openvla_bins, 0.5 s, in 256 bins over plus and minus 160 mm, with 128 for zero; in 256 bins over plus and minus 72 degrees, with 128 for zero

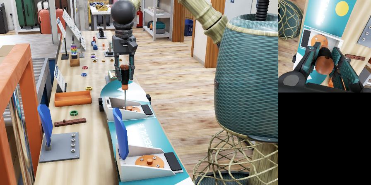R -55 -70 1127, 0 92 39, -98 9 -20, 31. Base. Camera 600, 0 -92 -39

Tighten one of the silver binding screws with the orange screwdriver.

128 128 128 128 147 137 49 128 128 128
